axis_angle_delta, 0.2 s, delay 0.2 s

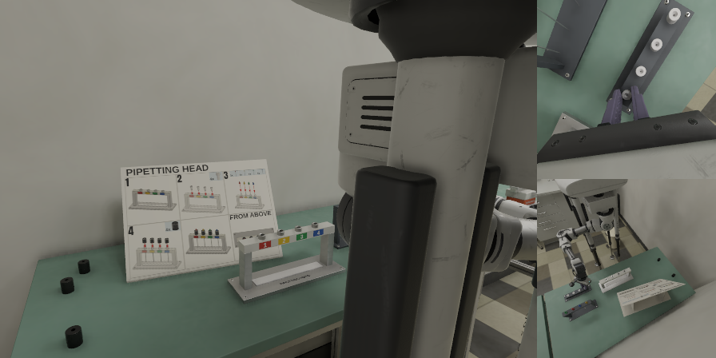R 555 -389 46, 19 -25 -95, -78 -63 0, 18. Base. Camera 11 322 449, 82 -52 -24, -54 -84 1

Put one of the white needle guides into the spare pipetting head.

position: -0.1 0.1 1.3; gripper: 0.8
